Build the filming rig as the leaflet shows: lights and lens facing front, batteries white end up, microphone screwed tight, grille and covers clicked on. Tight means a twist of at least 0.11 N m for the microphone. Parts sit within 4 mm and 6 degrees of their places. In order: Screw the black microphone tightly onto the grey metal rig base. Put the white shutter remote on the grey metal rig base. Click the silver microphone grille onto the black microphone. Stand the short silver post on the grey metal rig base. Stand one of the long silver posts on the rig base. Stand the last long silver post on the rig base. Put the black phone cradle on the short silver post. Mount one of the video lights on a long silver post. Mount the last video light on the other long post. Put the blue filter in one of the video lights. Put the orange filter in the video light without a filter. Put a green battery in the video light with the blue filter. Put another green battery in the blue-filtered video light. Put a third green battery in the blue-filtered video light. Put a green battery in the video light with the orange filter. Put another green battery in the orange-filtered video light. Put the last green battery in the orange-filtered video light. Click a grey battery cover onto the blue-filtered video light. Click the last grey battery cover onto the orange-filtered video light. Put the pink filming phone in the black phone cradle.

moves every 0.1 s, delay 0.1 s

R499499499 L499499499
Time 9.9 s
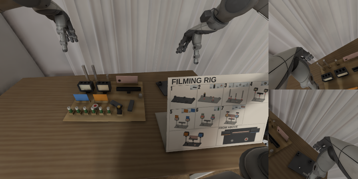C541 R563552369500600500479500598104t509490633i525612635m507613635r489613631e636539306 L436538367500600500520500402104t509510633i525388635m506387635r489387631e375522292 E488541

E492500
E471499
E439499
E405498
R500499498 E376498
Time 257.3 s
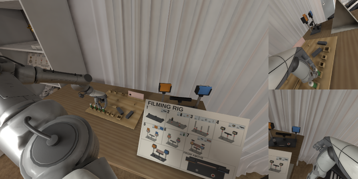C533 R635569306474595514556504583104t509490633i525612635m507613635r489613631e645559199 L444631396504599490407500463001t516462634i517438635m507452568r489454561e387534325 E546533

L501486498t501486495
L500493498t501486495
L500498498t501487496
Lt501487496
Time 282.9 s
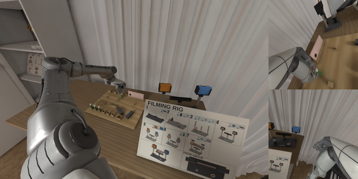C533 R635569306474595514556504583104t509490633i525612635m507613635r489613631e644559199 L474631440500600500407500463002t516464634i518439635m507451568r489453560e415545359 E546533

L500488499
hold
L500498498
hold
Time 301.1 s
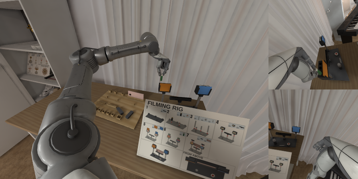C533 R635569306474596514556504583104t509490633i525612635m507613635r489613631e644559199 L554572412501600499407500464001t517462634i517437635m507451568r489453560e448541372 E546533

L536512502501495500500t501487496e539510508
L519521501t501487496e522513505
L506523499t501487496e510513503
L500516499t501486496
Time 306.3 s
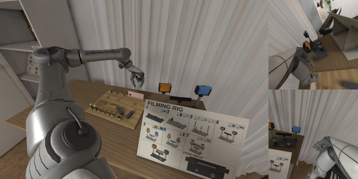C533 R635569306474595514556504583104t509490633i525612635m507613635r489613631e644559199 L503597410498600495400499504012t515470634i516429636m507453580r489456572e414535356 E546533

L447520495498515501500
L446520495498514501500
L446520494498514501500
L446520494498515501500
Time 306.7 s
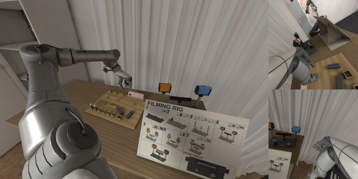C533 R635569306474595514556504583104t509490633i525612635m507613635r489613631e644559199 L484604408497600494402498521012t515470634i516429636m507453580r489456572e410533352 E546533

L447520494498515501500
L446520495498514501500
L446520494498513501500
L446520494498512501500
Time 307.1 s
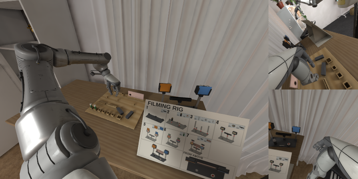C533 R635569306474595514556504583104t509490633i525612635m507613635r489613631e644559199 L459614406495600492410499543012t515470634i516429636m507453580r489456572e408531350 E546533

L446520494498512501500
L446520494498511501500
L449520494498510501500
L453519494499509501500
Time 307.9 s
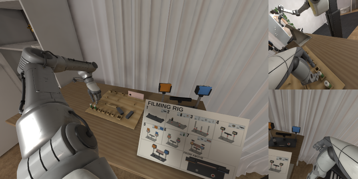C533 R635569306474595514556504583104t509490633i525612635m507613635r489613631e645559199 L427628404494599490421501562012t515470634i516429636m507453580r489456572e407537351 E546533

hold
hold
hold
L500506499
L500513498
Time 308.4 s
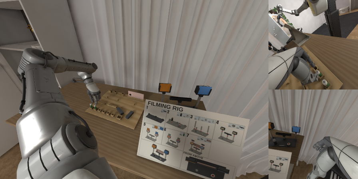C533 R635569306474595514556504583104t509490633i525612635m507613635r489613631e645559199 L427628404493599491421500562012t515470634i516429636m507453580r489456572e407537351 E546533

L500515498
L500511498
L500506498
hold
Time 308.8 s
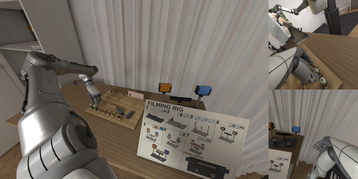C533 R635569306474595514556504583104t509490633i525612635m507613635r489613631e645559199 L427634404493599490421500562012t515470634i516429636m507453580r489456572e408540352 E546533

hold
hold
Lt500498500i500504500
Lt501496500i501506500
Li501506500
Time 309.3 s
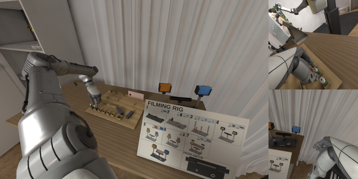C533 R635569306474595514556504583104t509490633i525612635m507613635r489613631e645559199 L427634404493599491421500562009t516468634i517432636m507453580r489456572e408540352 E546533

Lt501497501i501506500
Lt500497501i500506500
Lt500496500i500506500
Lt500498499i500502499
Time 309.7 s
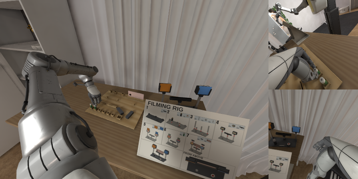C533 R635569306474595514556504583104t509490633i525612635m507613635r489613631e645559199 L427634404493599491421500562003t516465635i517438636m507453580r489456572e408540352 E546533

Lt500493497i501507497m500500499r500500499
Lt501487496i502512495m500500497r500500497
Lt501484495i502515494m500500496
Lt501485496i502514495r500500497
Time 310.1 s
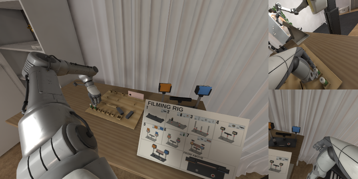C533 R635569306474595514556504583104t509490633i525612635m507613635r489613631e645559199 L427634404493599491421500562001t516464634i517439635m507453577r489456569e408540352 E546533

Lt501486496m500500497r500500497
Lt501486496m500500497r500500497
Lt501486496m500500497r500500497
Lt501486496m500500497r500499497
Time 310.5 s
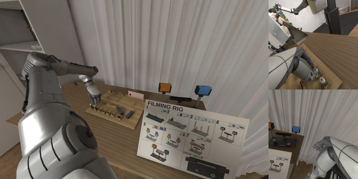C533 R635569306474595514556504583104t509490633i525612635m507613635r489613631e645559199 L427634404493599491421500562001t516463634i517439635m507453573r489456565e408540352 E546533

Lt501486496m500500497r500499497
Lt501486496m500500497r500499497
Lt501486496m500500497
L500495498t501486496m500499498r500499498
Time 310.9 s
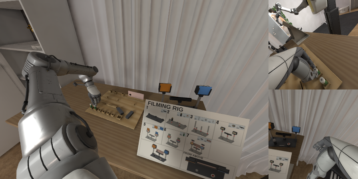C533 R635569306474595514556504583104t509490633i525612635m507613635r489613631e645559199 L427634404493599491421500562001t516463634i517439635m507453570r489455561e408540352 E546533

L500489498t501486495m500499498
L500483498t501486495r500499499
L500481498t501486495
L500484498t501486496
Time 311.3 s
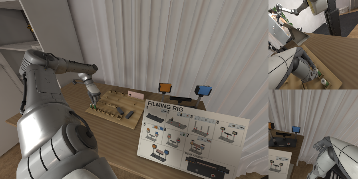C533 R635569306474595514556504583104t509490633i525612635m507613635r489613631e645559199 L427629404493599491421500562001t516463634i517439636m507452568r489454560e407537351 E546533

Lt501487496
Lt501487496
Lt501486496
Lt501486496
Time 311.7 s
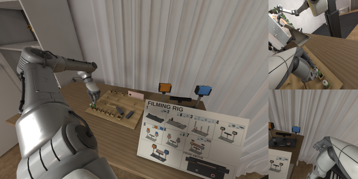C533 R635569306474596514556504583104t509490633i525612635m507613635r489613631e645559199 L427627404493599491421500562002t516463634i517439635m507452568r489454560e407536351 E546533

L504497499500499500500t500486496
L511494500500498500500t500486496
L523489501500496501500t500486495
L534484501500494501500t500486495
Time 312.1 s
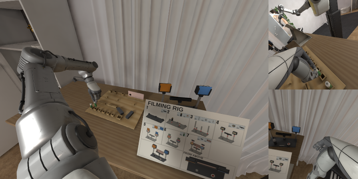C533 R635569306474596514556504583104t509490633i525612635m507613635r489613631e645559199 L431625404493599490420500559002t516463634i517439635m507452568r489454560e407535351 E546533

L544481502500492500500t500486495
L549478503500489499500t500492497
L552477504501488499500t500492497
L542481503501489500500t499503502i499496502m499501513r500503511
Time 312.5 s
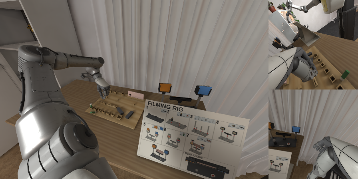C533 R635569306474596514556504583104t509490633i525612635m507613635r489613631e645559199 L451616406493599489412499548000t517457632i518445633m507452568r489454560e408533350 E546533

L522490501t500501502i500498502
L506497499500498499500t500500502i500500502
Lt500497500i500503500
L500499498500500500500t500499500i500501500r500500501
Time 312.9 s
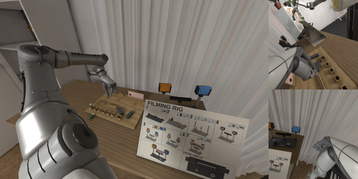C533 R635569306474596514556504583104t509490633i525612635m507613635r489613631e645559199 L457614407494599489410499543000t517458635i518443636m506453580r489457571e408533351 E546533

L497501497499500501500t499504500i499494500
L492505494498500501500t499507500i499490500
L483512491495500503500t499510500i499488500
L477516489492499505500t499509500i499490500
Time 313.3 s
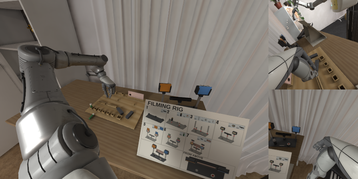C533 R635569306474595514556504583104t509490633i525612635m507613635r489613631e644559199 L453616405492599485410499543005t516465635i517435636m506453581r489457571e408534351 E546533

L472520488488499506500
L470522487486499507500
L470523486486499508500
L470522486486499508500
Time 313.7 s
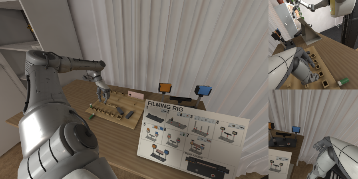C533 R635569306474595514556504583104t509490633i525612635m507613635r489613631e645559199 L442624401484594469409498542013t515470635i517429636m506453581r489457571e409538353 E546533

L471521486487499507500
L473521487489500506500
L480519489492500505500
L488515492
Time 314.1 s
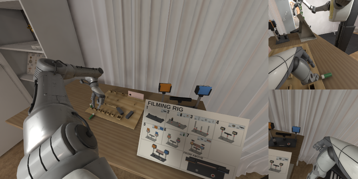C533 R635569306474595514556504583104t509490633i525612635m507613635r489613631e645559199 L430634395476585453409497541013t515470635i517429636m506453581r489457571e411549357 E546533

L495508495499500502500
hold
L500499498
L500499499500500500500
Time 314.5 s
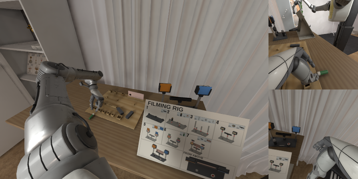C533 R635569306474595514556504583104t509490633i525612635m507613635r489613631e645559199 L428636394475584451409496541013t515470635i517429636m506453581r489457571e411551357 E546533

hold
hold
L498504495
L497509492
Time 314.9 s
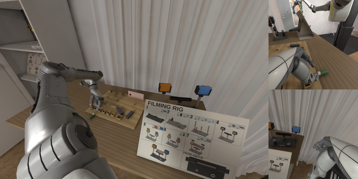C533 R635569306474595514556504583104t509490633i525612635m507613635r489613631e645559199 L428637394475584451409496541013t515470635i517429636m506453581r489457571e411551357 E546533

L496512490
L495513490
L496512491
L497510492
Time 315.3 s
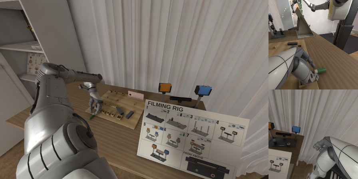C533 R635569306474595514556504583104t509490633i525612635m507613635r489613631e645559199 L426642391475584451409496541013t515470635i517429636m506453581r489457571e410553356 E546533

L498506494
hold
hold
Lt501497500i500503500
Lt501494500i500506500
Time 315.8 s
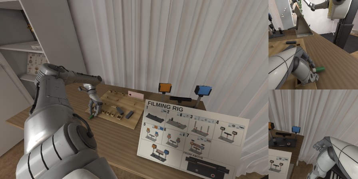C533 R635569306474595514556504583104t509490633i525612635m507613635r489613631e645559199 L426644390475584451409497541013t515470635i517429636m506453581r489457571e410553356 E546533

Lt501494500i500506500
Lt501495500i501506500
Lt501495500i501506500
Lt501495500i501506500
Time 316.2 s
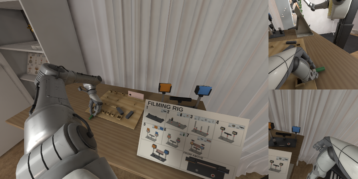C533 R635569306474595514556504583104t509490633i525612635m507613635r489613631e645559199 L426644390475584451409497541003t516463635i517436636m506453581r489457571e410553356 E546533

Lt500496498i500505498m500500499
Lt501491497i502510496m500500497r500500498
Lt501485494i502515493m500500496r500500497
Lt501484494i502515494r500500497
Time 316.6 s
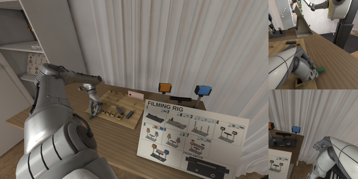C533 R635569306474595514556504583104t509490633i525612635m507613635r489613631e645559199 L426644390475584451409497541001t516463634i518439635m506453578r489457570e410553356 E546533

Lt501489497i502509497m500500497r500500497
L500498498t501489497m500500497r500500497
L500493498t501489497m500500497r500500497
L500486499t501492497i501508497m500500497r500500497
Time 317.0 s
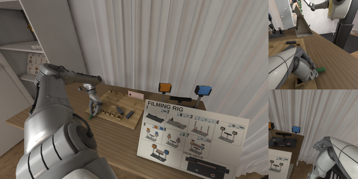C533 R635569306474595514556504583104t509490633i525612635m507613635r489613631e645559199 L426644390475584451409496541000t516462634i518439635m507452574r489457566e410552356 E546533

L500480499t500494498i500506498m500500497r500499497
L500479498m500500497
L500480498m500500497r500499498
L500483498t501493498r500499499
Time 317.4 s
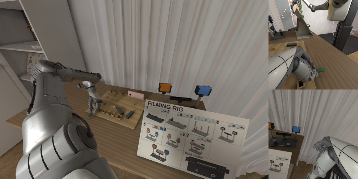C533 R635569306474595514556504583104t509490633i525612635m507613635r489613631e645559199 L426636390475584452409496541001t516462634i517438635m507452571r489456563e409547355 E546533

L500489498
hold
hold
hold
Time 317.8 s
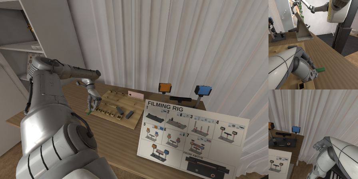C533 R635569306474595514556504583104t509490633i525612635m507613635r489613631e645559199 L426633390475584451409496541001t516462634i517438635m507452569r489455562e408545354 E546533

L500504498501499499500
L501509498502499499500
L501512498503500499500
L500513497503500499500
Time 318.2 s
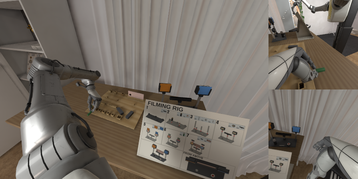C533 R635569306474595514556504583104t509490633i525612635m507613635r489613631e645559199 L426636390476585452408497540001t516462634i517438635m507452569r489455562e408546354 E546533

L500512497503500498500
L500511497503500499500
L500509498502500499500
L500507498
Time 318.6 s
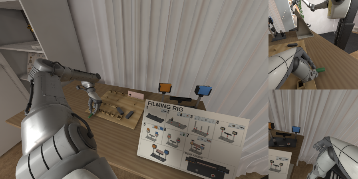C533 R635569306474595514556504583104t509490633i525612635m507613635r489613631e645559199 L426640389478587455408497540001t516462634i517438635m507452569r489455562e408547354 E546533

L500504499
L500502498
L500500498
hold
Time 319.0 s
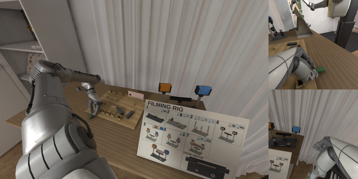C533 R635569306474595514556504583104t509490633i525612635m507613635r489613631e645559199 L426643389478587456408497540001t516462634i517438635m507452569r489455562e408549354 E546533

hold
Lt500496499i500503499
Lt500499500i500501500
Lt500501500i500499500
hold
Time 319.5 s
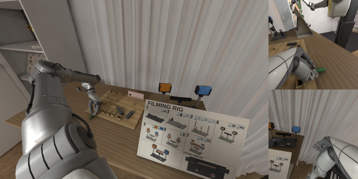C533 R635569306474595514556504583104t509490633i525612635m507613635r489613631e645559199 L426643390478587456408497540002t516463634i517437636m507452569r489455562e408549354 E546533

Lt500501500i500499500
Lt500501500i500499500
Lt499504500i499495500m500500501
Li499495500m500500502r500501504
Li499496500m500503505r500501506
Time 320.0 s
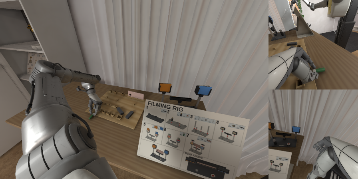C533 R635569306474595514556504583104t509490633i525612635m507613635r489613631e645559199 L426643390478587456408497540008t516467634i517433636m507452570r489455563e408549354 E546533

Lm500501507r500501506
Li500499500m500499505r500501505
Lm500499504
L500500498r500500502
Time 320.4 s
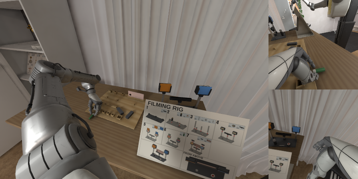C533 R635569306474595514556504583104t509490633i525612635m507613635r489613631e645559199 L426643390478587456408497540010t515468634i517431636m507453577r489457570e408549354 E546533

L500502499499500501500m500500502
L499503499m500500502
L499503499499500501500
L499502498499500501500e508510507
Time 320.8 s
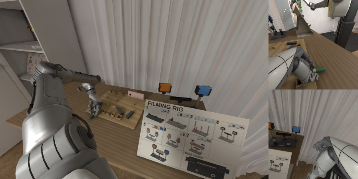C533 R635569306474595514556504583104t509490633i525612635m507613635r489613631e645559199 L426644390477586454408497540010t515468634i517431636m507453580r489457571e409551355 E546533

Le506510506
hold
hold
hold
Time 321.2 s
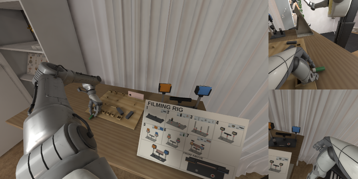C533 R635569306474596514556504583104t509490633i525612635m507613635r489613631e645559199 L426645390477586454408497540010t515468634i517431636m507453580r489457571e409552356 E546533

Lt501496500i500504500
Lt501495500i500506500
Lt501495500i501506500
Lt501496500i501506500
Lt500498499i500504499
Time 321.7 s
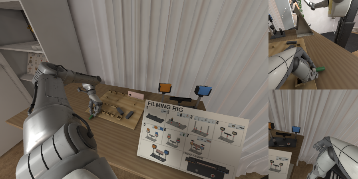C533 R635569306474595514556504583104t509490633i525612635m507613635r489613631e645559199 L426645390477586454408497540003t516464634i517436636m507453580r489457571e409551356 E546533

Lt501492498i501509497m500500498r500500499
Lt501486495i502513494m500500496r500500497
Lt501488496i502510496
Lt501489497m500500497r500500497
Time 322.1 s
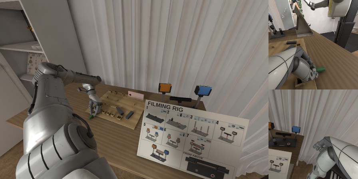C533 R635569306474595514556504583104t509490633i525612635m507613635r489613631e645559199 L426645390477586454408497540001t516463634i517438635m507453577r489456569e409552356 E546533

Lt501490497m500500497r500500497
Lt501490497m500500497r500500497
Lt500494498i500506498m500500497r500500497
Lm500500497r500499497
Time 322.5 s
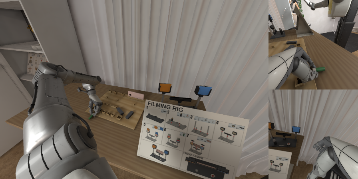C533 R635569306474595514556504583104t509490633i525612635m507613635r489613631e645559199 L426645390477586454408497540001t516463634i518438635m507453574r489456566e409552356 E546533

L500496498t501493498m500500497
L500489498t501493498m500499497r500499498
L500483498
L500479498
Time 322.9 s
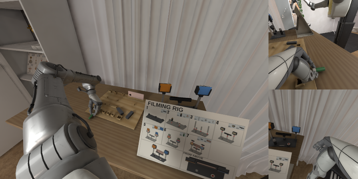C533 R635569306474596514556504583104t509490633i525612635m507613635r489613631e645559199 L426642389477586454408496540002t516464634i517438635m507452570r489455562e409549355 E546533

L500479499
L500481499
L500486499
L500493498
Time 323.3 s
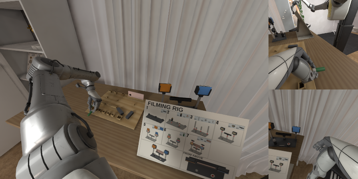C533 R635569306474595514556504583104t509490633i525612635m507613635r489613631e645559199 L426634390477586454408496540003t516464634i517438635m507452569r489455562e408544353 E546533

hold
hold
L500491498
L502481499
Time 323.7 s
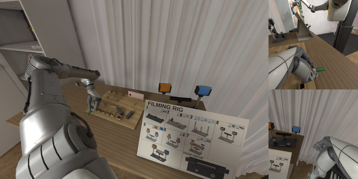C533 R635569306474596514556504583104t509490633i525612635m507613635r489613631e645559199 L426633390477586454408496540003t516464634i517438635m507452569r489455562e408543353 E546533

L510469500502500499500
L520464501504499499500
L533464504508498498500
L543470506511497497500r500499500
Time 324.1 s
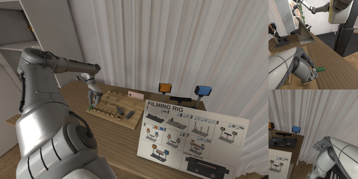C533 R635569306474595514556504583104t509490633i525612635m507613635r489613631e645559199 L434620391478588459408495539002t516464634i517438635m507452569r489455562e407534350 E546533

L550474507514497496500t501492498i501506498
L551478507515496496500t501490498i501508498m500500499r500499499
L552479507516496495500t501489497i501509497
L553479506517495495500t501488496i502512496
